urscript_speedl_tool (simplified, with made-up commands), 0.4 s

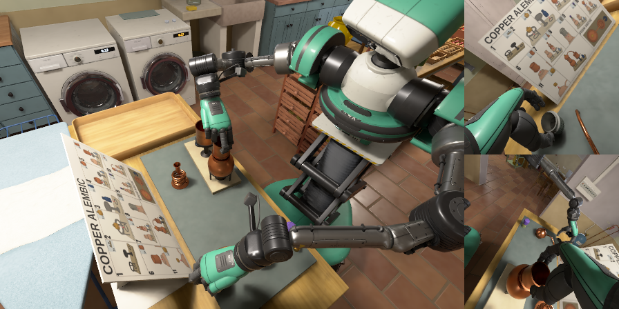R -6 503 519, 1 100 1, 37 0 -93, 45, tips 15 16 125, 24 76 125, 6 76 125, -10 43 56, -22 42 51. L -6 607 178, 0 100 1, 98 0 20, 54, tips 15 -12 125, 24 -81 125, 6 -81 125, -10 -40 66, -21 -39 59. Camera 694, 4 73 68, 100 -5 0

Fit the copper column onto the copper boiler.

right: speedl(in_tool([0.000, 0.002, 0.012, 0.00, 0.00, 0.00]), a=5)
right: rq_move(176)
right: set_thumb([0.000, 0.000, 0.000])
right: set_index([0.000, 0.000, 0.000])
right: set_middle([0.000, 0.000, 0.000])
right: set_ring([0.000, 0.000, 0.000])
right: set_little([0.000, 0.000, 0.000])
left: speedl(in_tool([0.000, 0.000, 0.000, 0.00, 0.00, 0.00]), a=5)
left: rq_move(112)
left: set_thumb([0.000, 0.000, 0.000])
left: set_index([0.000, 0.000, 0.000])
left: set_middle([0.000, 0.000, 0.000])
left: set_ring([0.000, 0.000, 0.000])
left: set_little([0.000, 0.000, 0.000])
